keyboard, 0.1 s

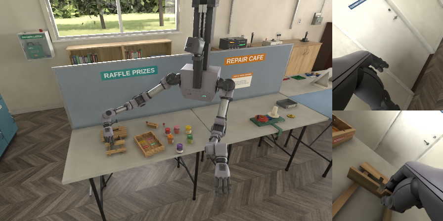R -453 988 1178, 7 98 -20, 31 -21 -93, 0, tips 15 39 124, 21 54 126, 5 54 125, -11 40 63, -27 38 57. L 268 898 672, 0 90 -44, 27 42 86, 96, tips 15 12 123, 26 -105 124, 5 -106 125, -16 -106 122, -40 -102 103. Base. Camera 1789, -1 50 86, 100 2 0

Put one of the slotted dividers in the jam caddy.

R> d11 r11 s1 i1 q2 x1 little 0 0 -1
